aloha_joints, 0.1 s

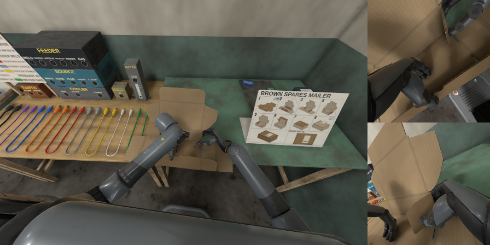R joints -2 25 -27 100 72 -27 20, 506 -37 827, -1 90 -43, 100 0 0, 45, tips 17 16 124, 26 77 125, 6 77 125, -15 75 121. L joints 7 17 -36 109 18 -103 42, 400 99 818, -58 -1 -81, -81 1 58, 59, tips 17 -9 123, 27 -84 124, 6 -85 125, -16 -85 121. Torso joints 715. Base. Camera 120 8 1462, 60 7 -80, 12 -99 0
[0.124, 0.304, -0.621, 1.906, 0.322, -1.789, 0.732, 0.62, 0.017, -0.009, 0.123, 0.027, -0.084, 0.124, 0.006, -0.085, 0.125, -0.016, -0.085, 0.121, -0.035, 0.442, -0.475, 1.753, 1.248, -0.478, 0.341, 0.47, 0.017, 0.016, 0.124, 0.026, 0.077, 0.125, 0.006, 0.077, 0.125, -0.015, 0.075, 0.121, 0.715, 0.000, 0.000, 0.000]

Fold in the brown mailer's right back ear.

[0.127, 0.301, -0.622, 1.861, 0.335, -1.790, 0.730, 0.73, 0.018, -0.013, 0.123, 0.029, -0.107, 0.121, 0.006, -0.090, 0.125, -0.016, -0.085, 0.121, -0.027, 0.419, -0.488, 1.742, 1.209, -0.473, 0.366, 0.15, 0.019, 0.042, 0.118, 0.025, 0.063, 0.122, 0.006, 0.071, 0.123, -0.014, 0.073, 0.121, 0.714, 0.000, 0.000, 0.000]
